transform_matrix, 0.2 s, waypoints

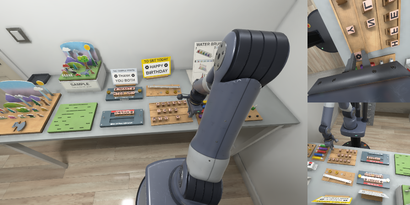R 415 -101 52, 0 0 -100, 100 3 0, 19. Base. Camera 16 147 685, 62 -5 -78, -7 -100 0
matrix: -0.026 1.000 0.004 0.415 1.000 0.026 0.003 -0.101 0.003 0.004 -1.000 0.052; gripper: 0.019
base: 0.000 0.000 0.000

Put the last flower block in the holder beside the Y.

matrix: -0.035 0.999 0.003 0.420 0.999 0.035 0.003 -0.031 0.003 0.003 -1.000 0.092; gripper: 0.000
